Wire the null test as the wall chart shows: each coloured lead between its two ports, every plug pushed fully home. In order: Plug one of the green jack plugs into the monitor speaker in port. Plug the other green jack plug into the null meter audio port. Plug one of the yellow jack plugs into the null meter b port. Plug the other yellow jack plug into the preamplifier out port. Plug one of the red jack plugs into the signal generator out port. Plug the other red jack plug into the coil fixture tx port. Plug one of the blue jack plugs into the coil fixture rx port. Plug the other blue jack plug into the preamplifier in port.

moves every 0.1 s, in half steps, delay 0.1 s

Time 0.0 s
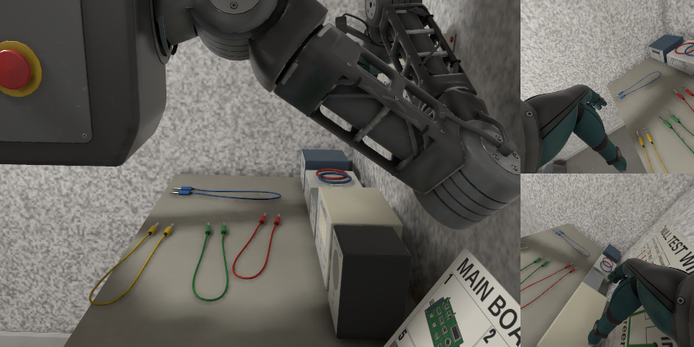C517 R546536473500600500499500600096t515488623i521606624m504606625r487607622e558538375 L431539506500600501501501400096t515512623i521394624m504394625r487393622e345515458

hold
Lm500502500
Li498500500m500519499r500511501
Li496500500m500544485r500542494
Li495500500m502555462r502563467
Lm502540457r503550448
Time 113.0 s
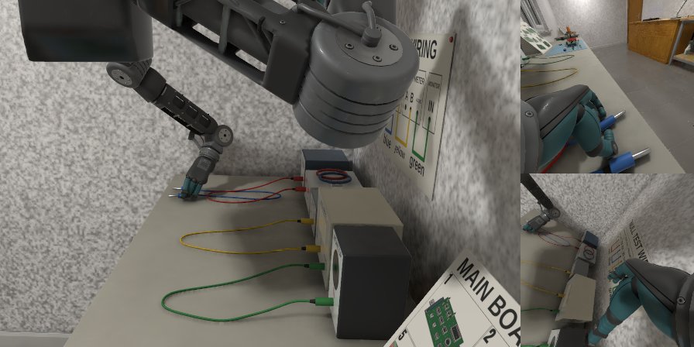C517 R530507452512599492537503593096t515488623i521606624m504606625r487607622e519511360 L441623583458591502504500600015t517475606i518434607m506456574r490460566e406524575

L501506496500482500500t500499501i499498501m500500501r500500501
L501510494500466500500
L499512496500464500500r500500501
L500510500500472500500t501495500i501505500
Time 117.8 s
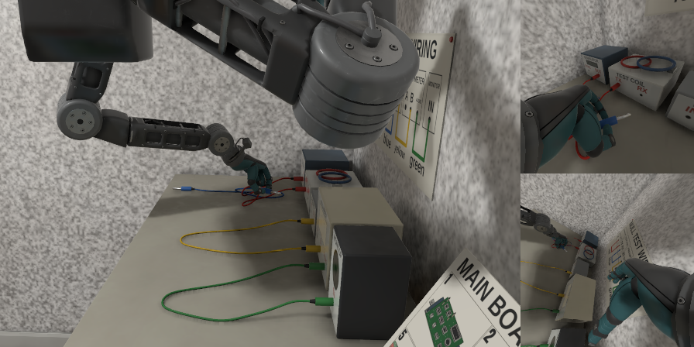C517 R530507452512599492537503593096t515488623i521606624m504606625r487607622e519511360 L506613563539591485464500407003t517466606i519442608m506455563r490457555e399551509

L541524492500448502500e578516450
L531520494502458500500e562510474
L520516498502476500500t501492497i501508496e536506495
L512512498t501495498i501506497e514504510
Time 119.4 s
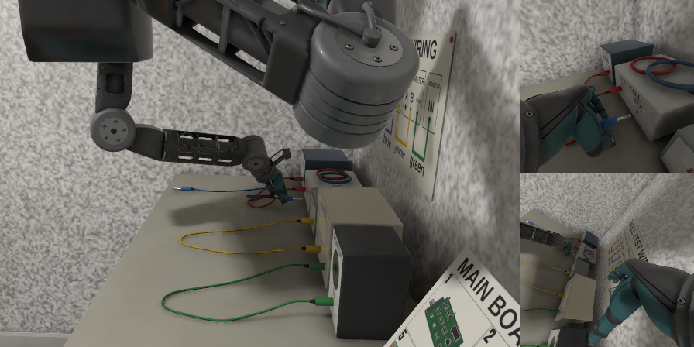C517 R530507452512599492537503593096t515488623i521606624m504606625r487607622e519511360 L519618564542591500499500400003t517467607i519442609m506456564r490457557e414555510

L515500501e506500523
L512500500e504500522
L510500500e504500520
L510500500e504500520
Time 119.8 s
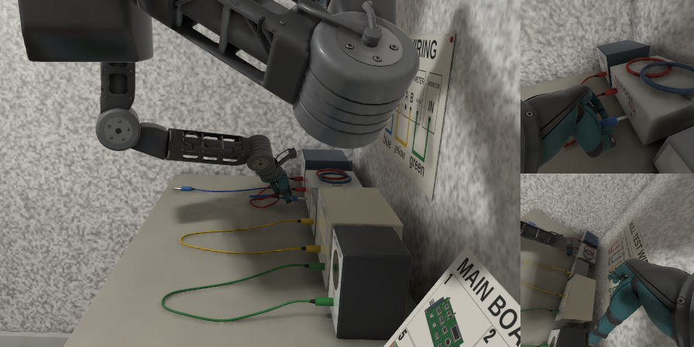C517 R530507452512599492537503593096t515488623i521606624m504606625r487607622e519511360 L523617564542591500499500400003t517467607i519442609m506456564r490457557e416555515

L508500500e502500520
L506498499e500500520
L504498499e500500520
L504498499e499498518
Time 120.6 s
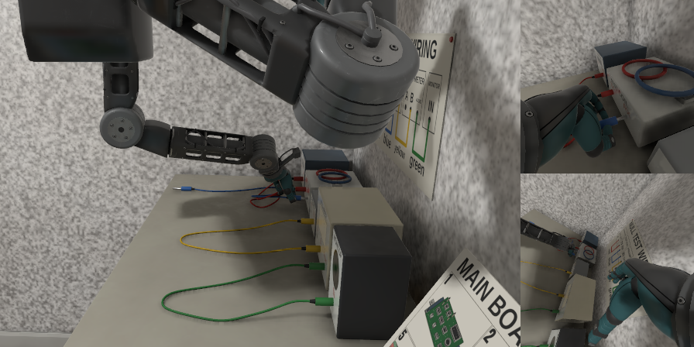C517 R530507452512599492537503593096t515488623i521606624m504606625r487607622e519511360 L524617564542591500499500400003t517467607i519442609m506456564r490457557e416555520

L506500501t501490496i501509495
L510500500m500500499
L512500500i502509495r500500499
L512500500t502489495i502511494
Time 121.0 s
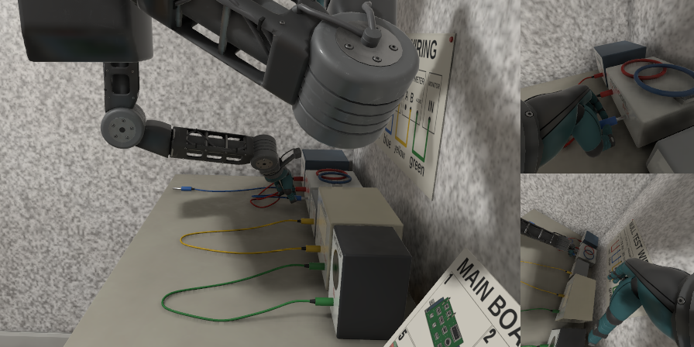C517 R530507452512599492537503593096t515488623i521606624m504606625r487607622e519511360 L525617564542591500499500400002t516466606i518442608m506456563r490457557e417555520

L514498499500502500500t503487493i503513492
L518498499t503486492i503514491m500499500
L520496498t503484491i503516490
L522496498500500498500t504483491i504517490
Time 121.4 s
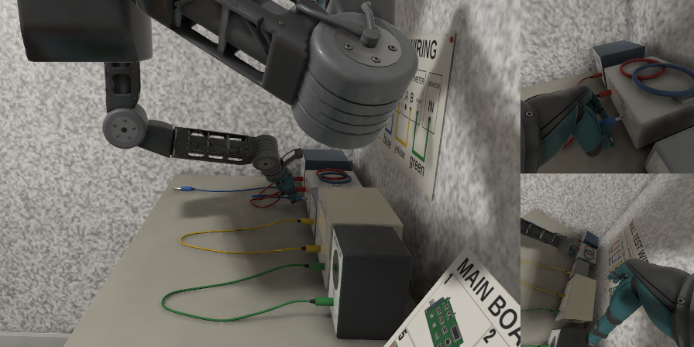C517 R530507452512599492537503593096t515488623i521606624m504606625r487607622e519511360 L526618564541591500499500400002t516465605i518442607m506455563r490457556e418555520

L524496497t504482490i504518489
L520496498
L524496499i504518489
L526496499
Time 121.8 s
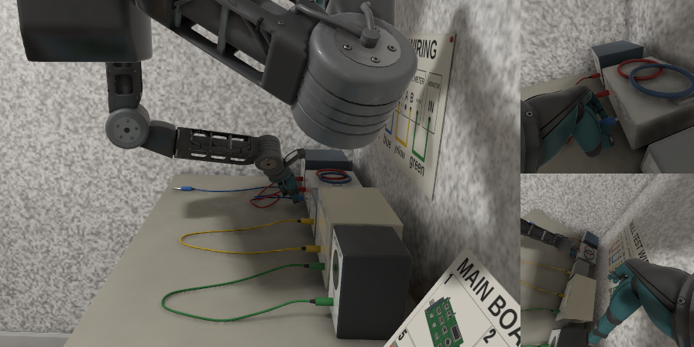C517 R529507452512599492537503593096t515488623i521606624m504606625r487607622e519511360 L527618564542591500499500400002t516465605i518442607m506455563r490457556e420555520

L530494498
L532492498
L536492497501502496500
L538492497
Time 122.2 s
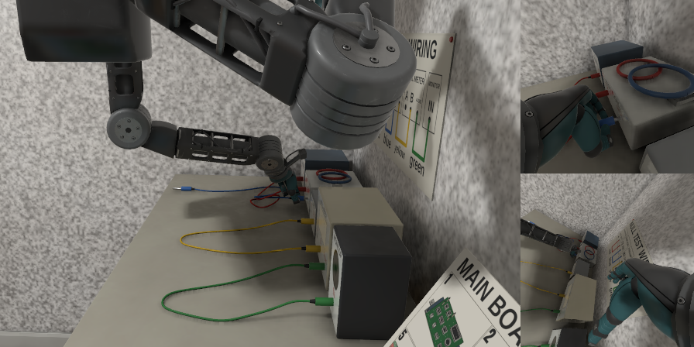C517 R529507452512599492537503593096t515488623i521606624m504606625r487607622e519511360 L528618564541591500500500400002t514465605i518442607m506455563r490457556e421555520

L538490495
L538490495499502496500
L536490495
hold
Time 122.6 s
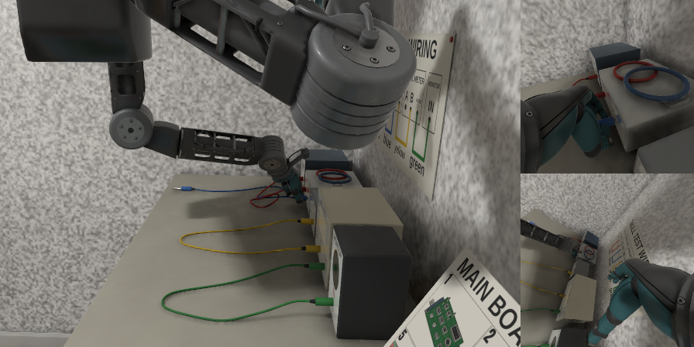C517 R529507452512599492537503593096t515488623i521606624m504606625r487607622e519511360 L531617564543590500500500400002t514465605i518442608m506455563r490457556e423555520

hold
hold
L510496498t503491496i502510495e498500509
L500498500t500501500i500501500e489498516
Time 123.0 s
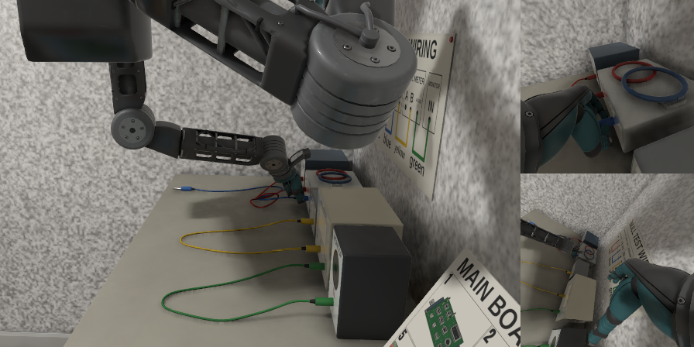C517 R530507452512599492537503593096t515488623i521606624m504606625r487607622e519511360 L531617564543590500500500400002t514465605i518442608m506455563r490457556e422555520

L498500500t500502500i500498500e490498520
L500500500500500500500t500504501i500496499e496498521
Lt500507499i499491499m500501503r500501502e498498521
L500496500t502509500i499491499m500502506r500501505e496496521
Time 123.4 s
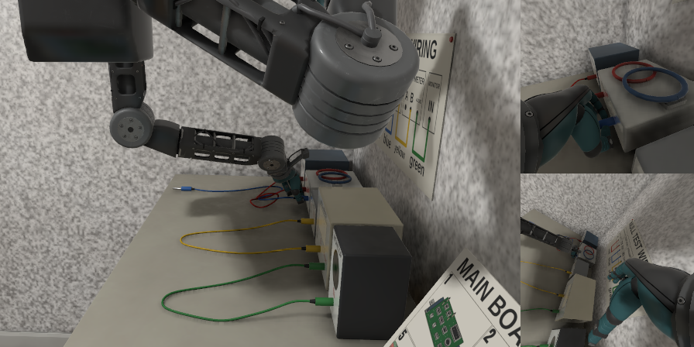C517 R530507452512599492537503593096t515488623i521606624m504606625r487607622e519511360 L531617564544590500499500400007t514468606i518438608m506455563r490457556e421555524

L494494501t502504501i499495500m500502508r500501505e492496520
L488490500t503501501m500501507r500501506e485496519
L480484502i500501501m500500505r500501505e476496515
L472480505500502500500i500501500r500501504
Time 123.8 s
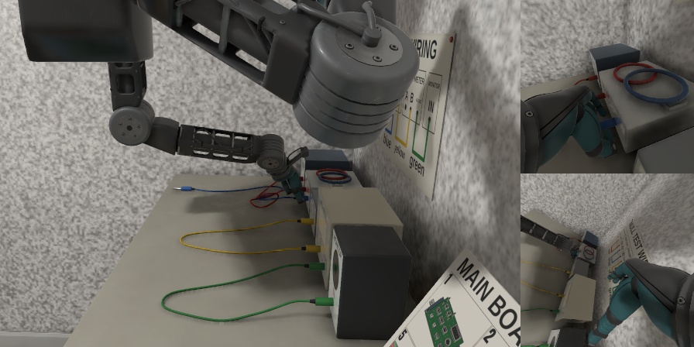C517 R530507452512599492537503593096t515488623i521606624m504606625r487607622e519511360 L529615564544590500500500400015t517474606i517431608m506457572r490459563e418554528

L461478509500514500500
L452476515500528500500
L449478520500544500500
L448482524500556500500
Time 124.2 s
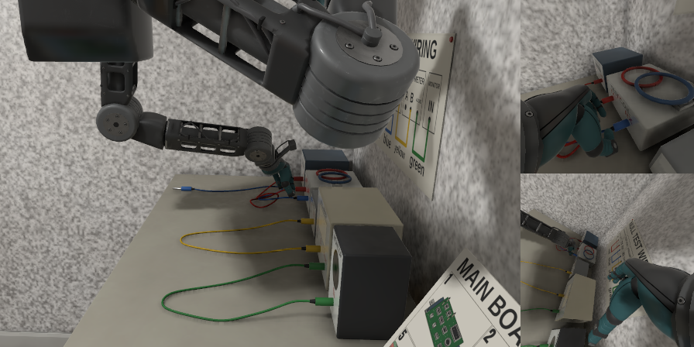C517 R530507452512599492537503593096t515488623i521606624m504606625r487607622e519511360 L520610566543590493482501402015t517474606i517432608m506457574r490460566e405550536

L448484524500562500500e422424623
L446486527500564500500
L448488526498564500500
L448490526498564500500
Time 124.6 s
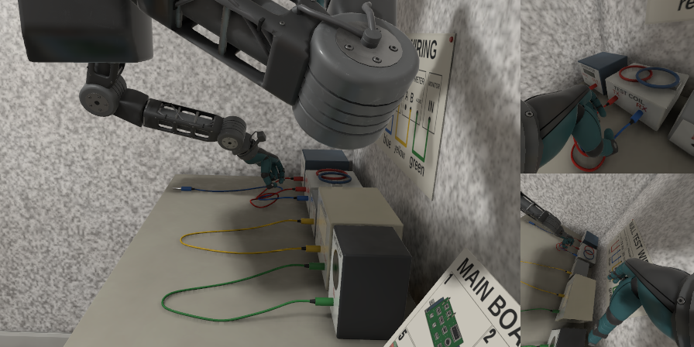C517 R530507452512599492537503593096t515488623i521606624m504606625r487607622e519511360 L509607571535590476441501419015t517474606i517432608m506457574r490460566e392532561

L448494528498564500500
L449496530498562500500
L457496529500550500500
L466496525500540498500
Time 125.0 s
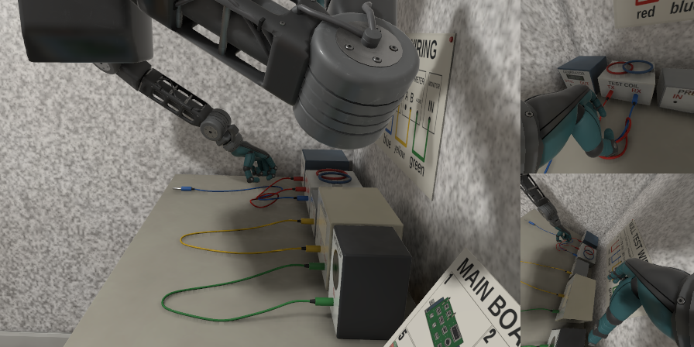C517 R530507452512599492537503593096t515488623i521606624m504606625r487607622e519511360 L500606575523590464415501448015t517474606i517432608m506457574r490460566e397506584

L470498516498536500500
L472496522500536500500e553436535
L468496524500538500500e539456521
L463502517500540502500e525476512
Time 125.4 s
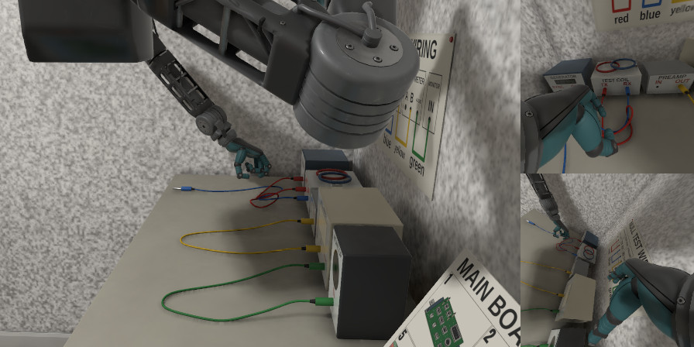C517 R530507453512599492537503593096t515488623i521606624m504606625r487607622e519511360 L494606578514590460404502471015t517474606i517432608m506457574r490460566e407494591

L463500519500544502500
L457500520500552502500
L452500523498558500500
L450502526498562500500
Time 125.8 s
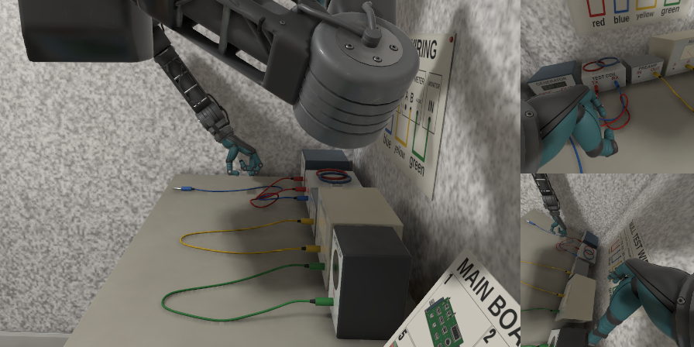C517 R530507452512599492537503593096t515488623i521606624m504606625r487607622e519511360 L484606583497591458401502510015t517474606i517432608m506457574r490460566e410492592

L450504524500564502500
L452502523500564502500
L452502523500562500500
L450504526500562500500
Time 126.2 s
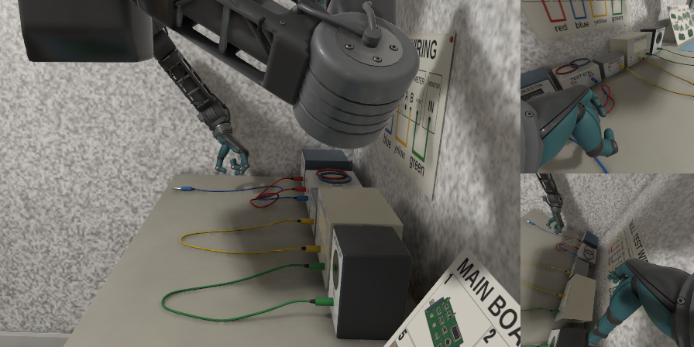C517 R530507452512599492537503593096t515488623i521606624m504606625r487607622e519511360 L473606589479591464415501553015t517474606i517432608m506457574r490460566e414497591

L452506523500564500500
L453508521500564500500
L453510521500562500500
L453514521500562500500
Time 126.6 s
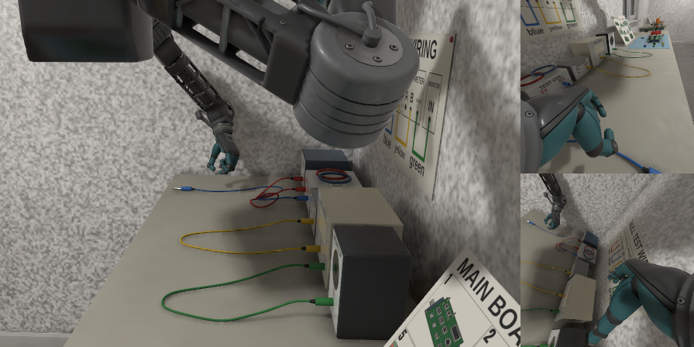C517 R530507452512599492537503593096t515488623i521606624m504606625r487607622e519511360 L463608593467591476442501581015t517474606i517432608m506457574r490460566e419503590

L457516518500564502500
L466520513500564502500
L477522508500558500500
L488520502500548500500
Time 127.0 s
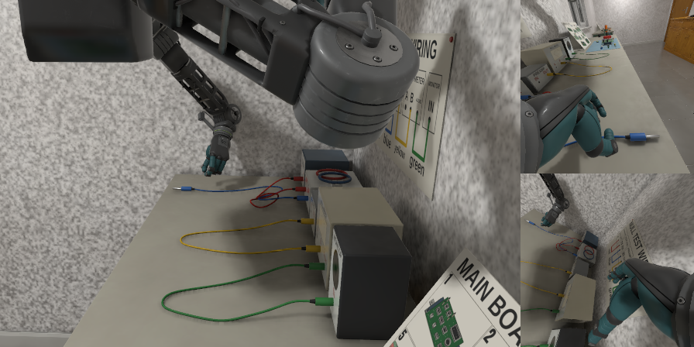C517 R530507452512599492537503593096t515488623i521606624m504606625r487607622e519511360 L454612598459591495487500599015t517474606i517432608m506457574r490460566e425507588

L494514501500534500500
L500508498500518500500
hold
hold
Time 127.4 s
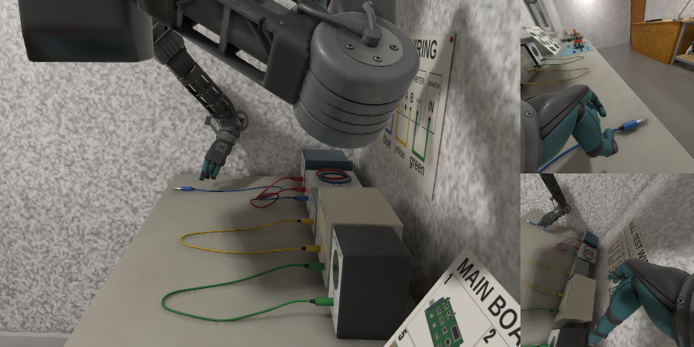C517 R530507452512599492537503593096t515488623i521606624m504606625r487607622e519511360 L453614598459591501503500600015t517474606i517432608m506457574r490460566e427509587

hold
L500500500
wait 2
L482506499
L463514499
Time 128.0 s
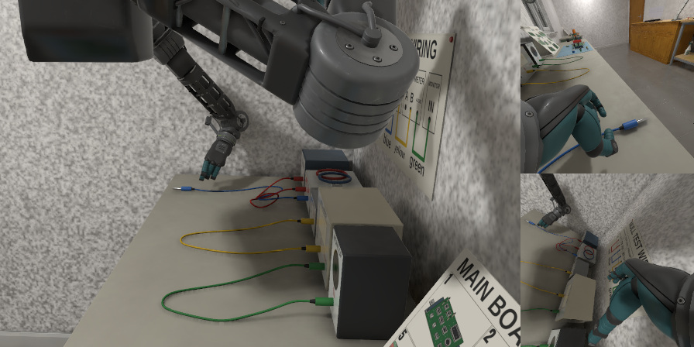C517 R530507452512599492537503593096t515488623i521606624m504606625r487607622e519511360 L453614598459591501503500600015t517474606i517432608m506457574r490460566e426509587

L449528498500500502500
L449538498
L463542497
L477538498500498500500
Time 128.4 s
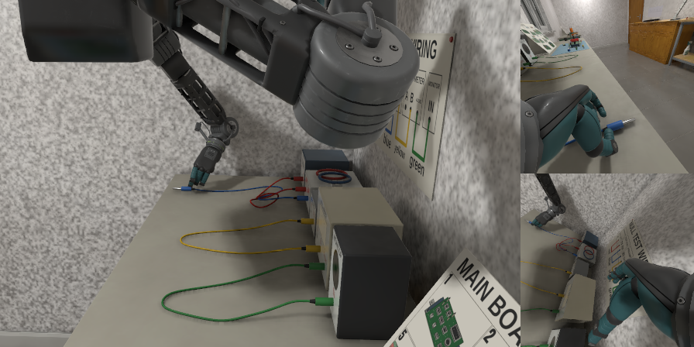C517 R530507452512599492537503593096t515488623i521606624m504606625r487607622e519511360 L443621598458591501503500600015t517474606i517432608m506457574r490460566e424511586

L494528499
L496518501
hold
hold
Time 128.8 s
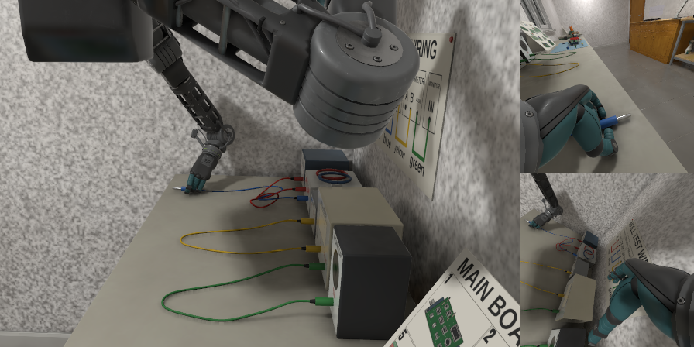C517 R530507452512599492537503593096t515488623i521606624m504606625r487607622e519511360 L442625598458591501502500600014t518473605i517432607m506457574r490460566e426514584

L500504498t499500501
Lm500499501
hold
L500502498t499501502
L500500498t500496501i501505501
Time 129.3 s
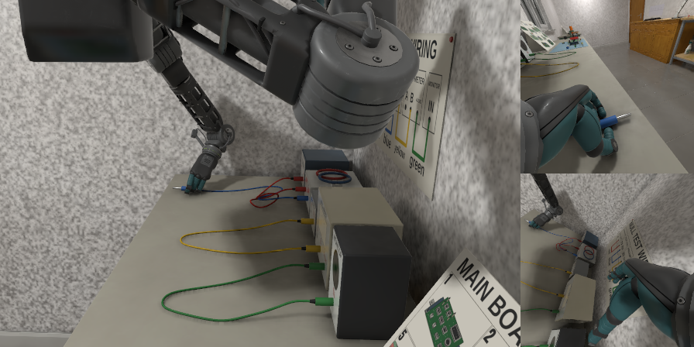C517 R530507453512599492537503593096t515488623i521606624m504606625r487607622e519511360 L442625598458591501502500600014t518473606i517432607m506456574r490460566e425514585

hold
Lt500496500i501505500
Li500506500
Lt499498500
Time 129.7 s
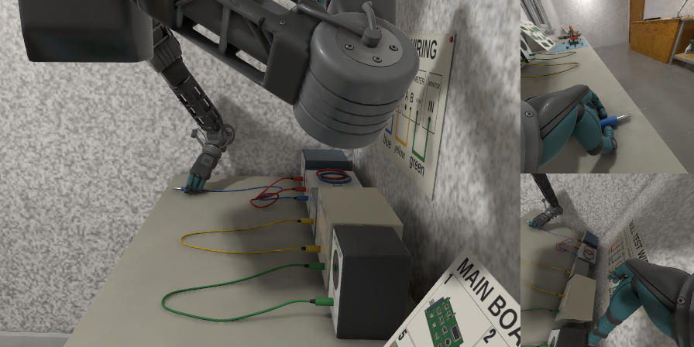C517 R530507452512599492537503593096t515488623i521606624m504606625r487607622e519511360 L442625598458591501502500600008t518470607i518437608m506456574r490460566e425514585

Lt499498500i500505500
Lt500497500i501505500
Lt500499499i501503498m500501499
Lt500496497i501505496m500500497r500500497
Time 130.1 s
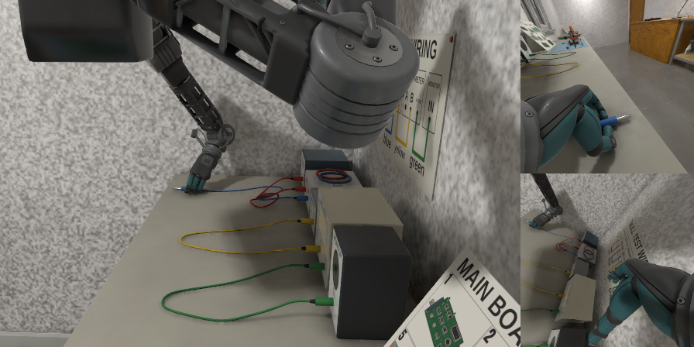C517 R530507452512599492537503593096t515488623i521606624m504606625r487607622e519511360 L442625598458591501502500600004t518468607i518442609m506456574r490460566e425514585

Lt500492496i501507495
Lt500496498i500504498m500500497r500500497
Lt500499499i500502499m500500497r500500497
Lm500500497
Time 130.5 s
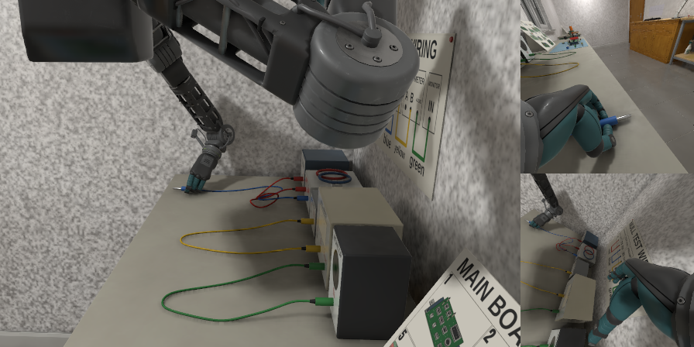C517 R530507452512599492537503593096t515488623i521606624m504606625r487607622e519511360 L442625598458591501502500600003t518467606i518442608m506456570r490459562e425514585

Lm500500497r500500497
Lm500500497r500499497
hold
L500494500m500500497
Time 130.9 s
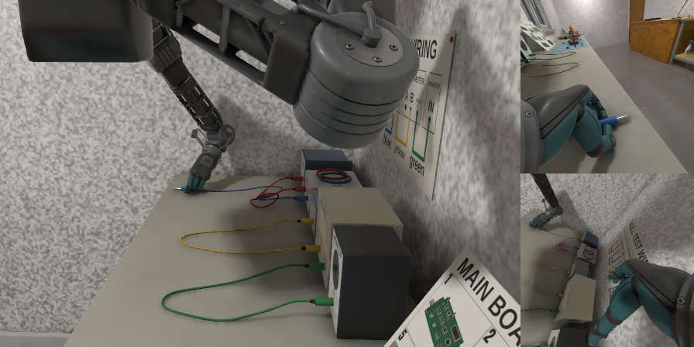C517 R530507452512599492537503593096t515488623i521606624m504606625r487607622e519511360 L442625598458591501502500600003t518467606i518441608m506456567r490459558e425514585

L500486500500498500500
L504472497500486502500
L509464494500472502500
L520458486500456500500
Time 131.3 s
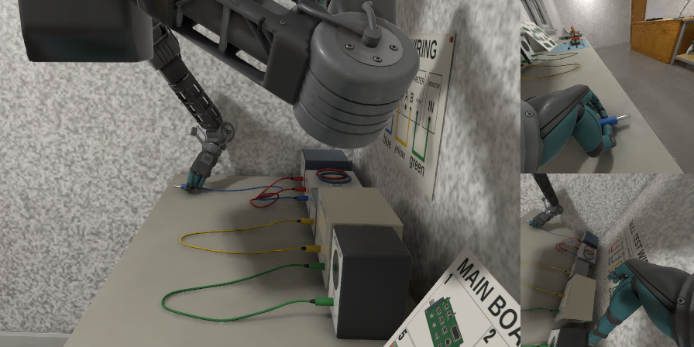C517 R530507452512599492537503593096t515488623i521606624m504606625r487607622e519511360 L443620597457590497492500600003t518467606i518441608m507456565r490458558e422510587

L530456476500444500500i501504498r500499499
L538460466500438500500m500499500
L544466463500438500500t500498499i501505498m500499499
L547474458500438500500t500497499r500499499
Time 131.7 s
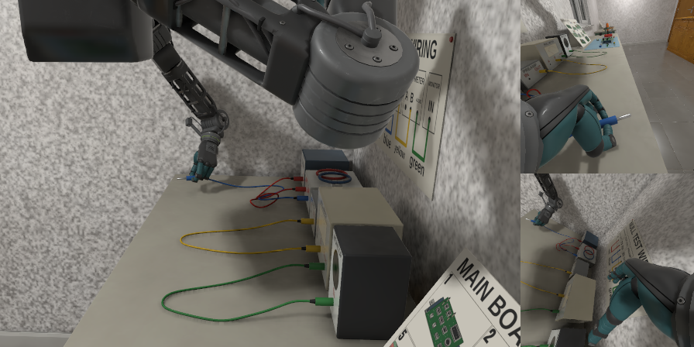C517 R530507452512599492537503593096t515488623i521606624m504606625r487607622e519511360 L450612590462590481453499588004t518467606i519442608m506455564r490457557e415501590

L549482456500436498500t500496498i501506497m500500499
L548488454500436498500i501507496
L548490454502436500500t500495497i501508496m500500499
L550492454502436500500
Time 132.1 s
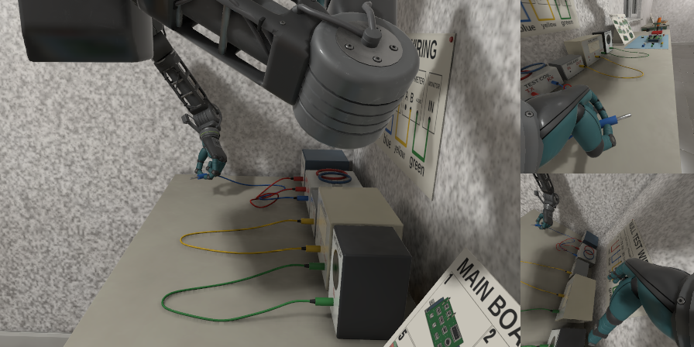C517 R530507452512599492537503593096t515488623i521606624m504606625r487607622e519511360 L459609582472591468423499564003t518466606i518442607m507455563r490457556e410493592

L550496454500436500500t501493497i502510496
L550498452500438498500
L550498452502440498500
L541500460502446498500
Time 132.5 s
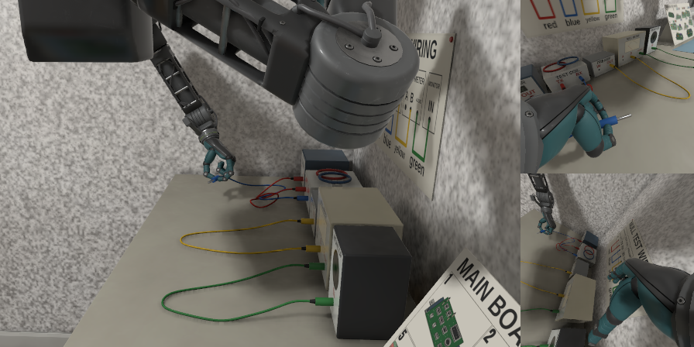C517 R530507452512599492537503593096t515488623i521606624m504606625r487607622e519511360 L472608570492591459402500519003t518466606i519442608m507455563r490457556e407488592

L534502467500456500500
L531502472500462500500i501509495
L530502474502466498500t500494497i501508495e478516492
L524502475502470500500t500497499i501505497r500500499e464530484
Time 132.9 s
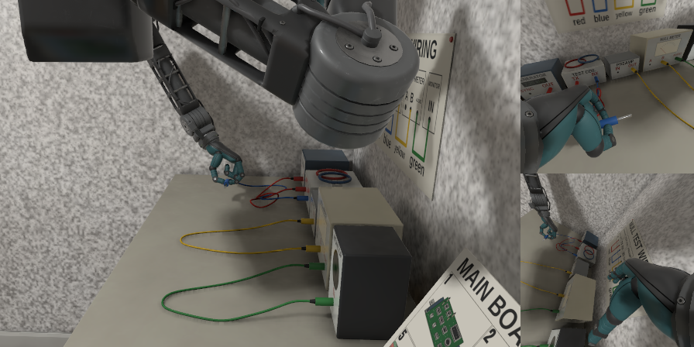C517 R530507452512599492537503593096t515488623i521606624m504606625r487607622e519511360 L478608565502591458400500493003t518466606i518442608m507455563r490457556e405490592

L522504475500474500500t500498499
L522502477500474500500m500500501r500501500
L521502482500474500500r500501501
L521500482500472500500e411588419
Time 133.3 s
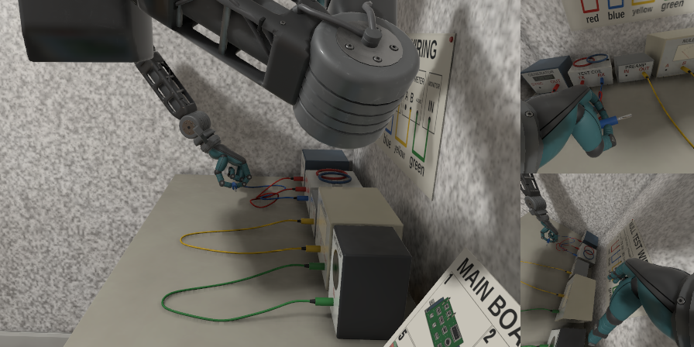C517 R530507452512599492537503593096t515488623i521606624m504606625r487607622e519511360 L483608559510591459404499473003t518467607i519442608m507455563r490457556e392501584

L530500478502466498500m500500501r500500501e419604395
L533504471502460498500t500497498e432612379
L538506466502454500500e453616362
L548506462502448500500t500496498i500506497m500500499e479616347
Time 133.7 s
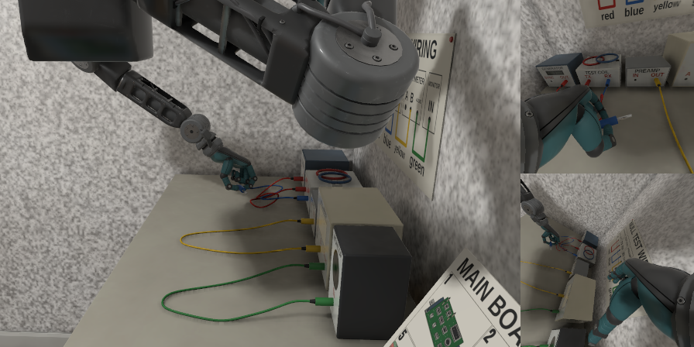C517 R530507452512599492537503593096t515488623i521606624m504606625r487607622e519511360 L489609554521591464415499448003t518467606i519442608m506455564r490457557e378523561

L555506457500442500500t500497498r500500499e504608340
L558510452500440500500t500496498i501507497e530596346
L561514456502438500500t501495497i502507496e551582352
L563518457502438500500t501494497i502508495r500499500e568568367
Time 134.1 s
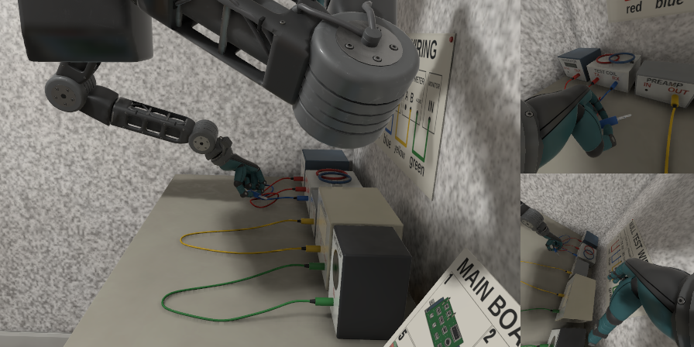C517 R530507452512599492537503593096t515488623i521606624m504606625r487607622e519511360 L499611547532591474439499421003t518467606i518442608m507455563r490457556e382542530

L562520460502438500500t501493497i502509495e578554396
L558522464502438500500e587542431
L552524474502442500500e584532460
L544522484502454500500e575524480
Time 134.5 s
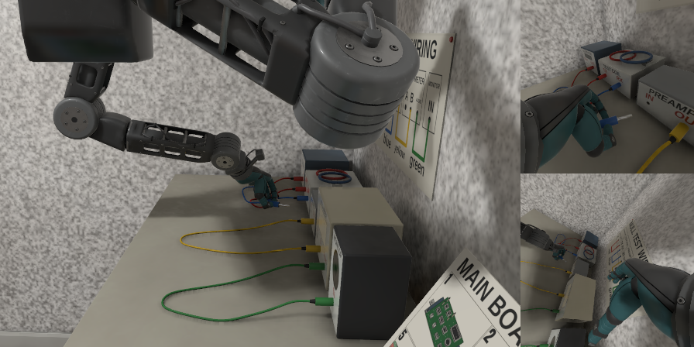C517 R530507452512599492537503593096t515488623i521606624m504606625r487607622e519511360 L512616540541591493485499401003t518467606i520442608m507455563r490457556e399551514

L531518490502470500500t500494497i500508496e556516495
L518514497502484500500t500495497i500507496m500500499e532508508
L510508498t500498499i500505498e515504513
Lm500500501
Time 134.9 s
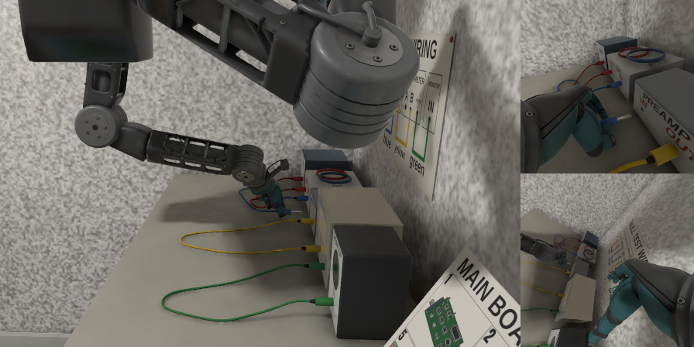C517 R530507452512599492537503593096t515488623i521606624m504606625r487607622e519511360 L516619540542591500499500400003t518467606i518442608m507455563r490457556e407554514

Lr500501501
hold
hold
hold
L504498501e503500507
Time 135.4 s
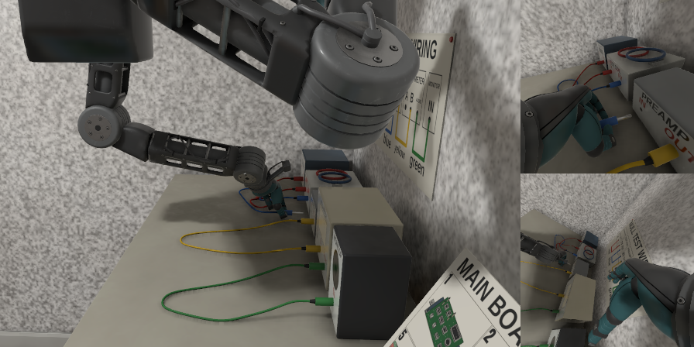C517 R530507452512599492537503593096t515488623i521606624m504606625r487607622e519511360 L517619539542591500499500400003t518467607i518442609m507455564r490458557e407554514

L510496500500498500500e509500515
L515494501e516502517
L516496499500496500500e519502515
L514496499e519502515
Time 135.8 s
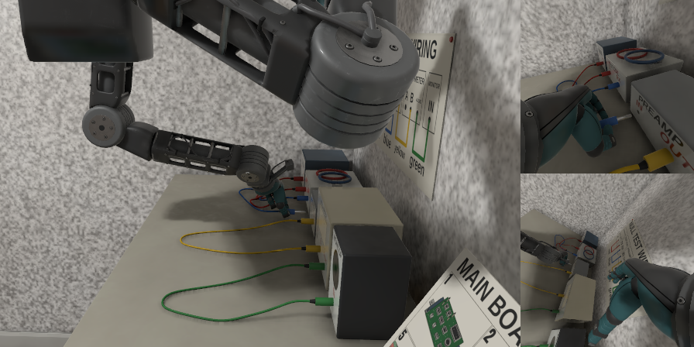C517 R530507452512599492537503593096t515488623i521606624m504606625r487607622e519511360 L519618539542591501501500400003t518467607i518442609m507455564r490458557e410554517

L514498499500496500500e517502517
L510500500e516502517
L512500500e514502518
L510500500e512500520
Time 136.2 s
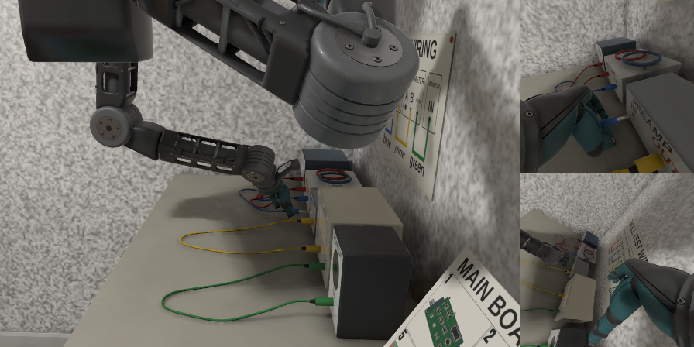C517 R530507452512599492537503593096t515488623i521606624m504606625r487607622e519511360 L522618539542591501502501400003t518467607i518442609m507455564r490458557e413554521

L510500500e512500520
L508498500e512498518
L506498501e510498519
L506498501e508498519
